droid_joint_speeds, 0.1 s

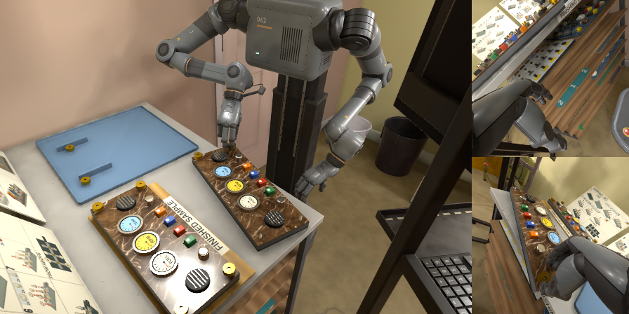R joints 34 52 -84 142 1 -82 80, 352 -21 943, 1 0 -100, 94 33 1, 36, tips 16 20 123, 26 73 125, 6 72 124, -13 40 67. L joints -52 17 -9 132 32 -47 -37, 252 251 782, 0 -1 -100, -87 50 0, 80, tips 17 2 123, 28 -94 124, 6 -95 125, -17 -96 121. Torso joints 736. Base. Camera 1061 502 1533, -65 -46 -60, -59 81 1

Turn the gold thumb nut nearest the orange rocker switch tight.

[-0.09, 0.46, 0.31, 0.05, 0.57, 1.19, -1.42, 0.64, -0.001, 0.010, 0.001, 0.000, 0.000, 0.000, 0.000, 0.000, 0.000, 0.000, 0.000, 0.000, 0.01, 0.01, 0.01, 0.01, 0.01, -0.01, 0.01, 0.16, 0.000, 0.000, 0.000, 0.000, 0.000, 0.000, 0.000, 0.000, 0.000, 0.000, 0.000, 0.000, -0.005, 0.000, 0.000, 0.00]
